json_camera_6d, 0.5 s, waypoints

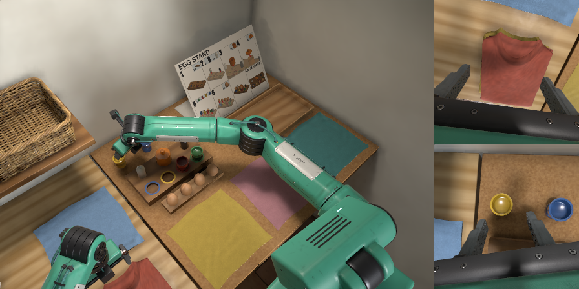R -335 21 1202, -39 34 85, 56 -65 52, 61. L -286 346 872, 0 63 78, 72 -54 44, 110. Base. Camera 1070, 1 -62 -79
{"right": {"position": [-0.335, 0.021, 1.202], "rotation": [-0.729, -0.682, -0.059, 0.563, -0.646, 0.516], "gripper": 0.061}, "left": {"position": [-0.286, 0.346, 0.872], "rotation": [-0.695, -0.563, 0.448, 0.719, -0.540, 0.437], "gripper": 0.110}, "base": [0.000, 0.000, 0.000]}

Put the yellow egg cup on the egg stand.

{"right": {"position": [-0.363, 0.032, 1.228], "rotation": [-0.728, -0.682, -0.071, 0.558, -0.649, 0.517], "gripper": 0.061}, "left": {"position": [-0.286, 0.346, 0.872], "rotation": [-0.695, -0.563, 0.448, 0.719, -0.540, 0.436], "gripper": 0.110}, "base": [0.000, 0.000, 0.000]}
